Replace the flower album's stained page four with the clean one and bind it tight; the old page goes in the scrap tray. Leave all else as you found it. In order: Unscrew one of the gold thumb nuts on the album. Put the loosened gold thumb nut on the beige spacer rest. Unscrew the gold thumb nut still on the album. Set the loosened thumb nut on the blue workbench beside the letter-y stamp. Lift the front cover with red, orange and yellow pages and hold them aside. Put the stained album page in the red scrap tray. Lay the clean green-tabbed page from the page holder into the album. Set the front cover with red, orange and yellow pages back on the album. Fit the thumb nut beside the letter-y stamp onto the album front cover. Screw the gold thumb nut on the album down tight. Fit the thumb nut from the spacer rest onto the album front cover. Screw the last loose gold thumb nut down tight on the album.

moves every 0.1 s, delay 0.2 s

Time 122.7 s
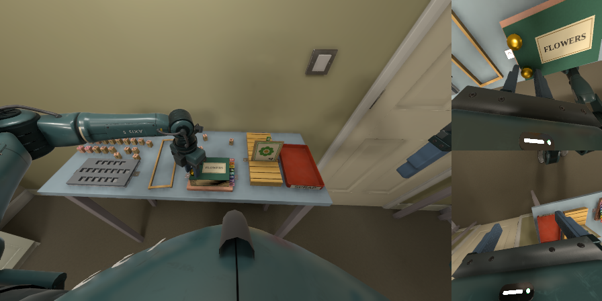C546 R596561292499600500400499506110e632539234 L468616333500600500576500435031e400548305 E503546

L500501500500480500500
L500501500500456500500
L500501500500444501500
L500501500501441501500e500501500
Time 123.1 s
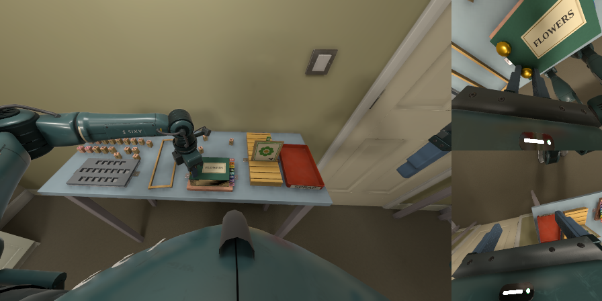C546 R596561292499600500400499506110e632539234 L468616333500600500562500422023e400548305 E503546

L500501500501441501500
L500501500501442501500
L500501500500442500500
L500501500501442500500
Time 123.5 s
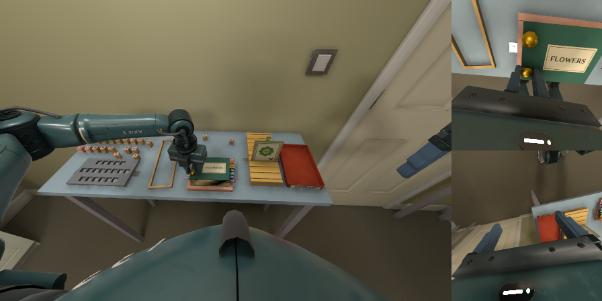C546 R596561292499600500400499506110e632539234 L468616333500600500600500492023e400548305 E503546

L500501500501441501500
L500501500500441501500e500501500
L500501500500441500500
L500501500500442500500
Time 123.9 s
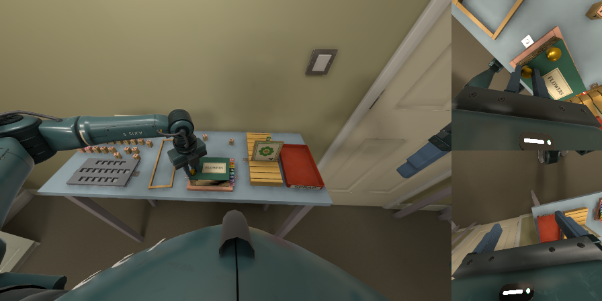C546 R596561292499600500400499506110e632539234 L468616333500600500573500568023e399551305 E503546

L500501500500442501500
L500501500501442501500
L500501500501441501500
L500501500501442500500
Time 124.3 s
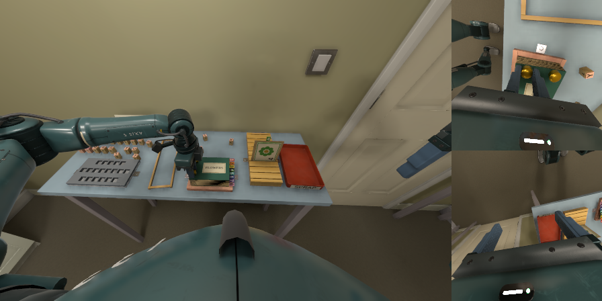C546 R596561292499600500400499506110e632539234 L468616333500600500498500600023e399552304 E503546

L500501500501442500500
L500501500501442501500e501503500
L500501500501441501500
L500501500501441501500
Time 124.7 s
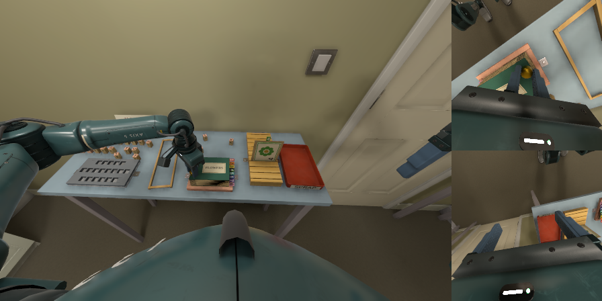C546 R596561292499600500400499506110e632539234 L468616333500600500425500566023e399554304 E503546

L500501500501442501500
L500501500500442501500
L500501500500441501500
L500501500500441501500e501503500
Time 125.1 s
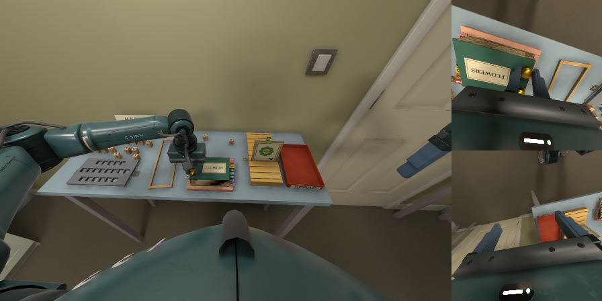C546 R596561292499600500400499506110e632539234 L468616333500600500401500489023e399556303 E503546

L500501500501442501500
L500501500501442501500
L500501500500442501500
L500501500500446500500
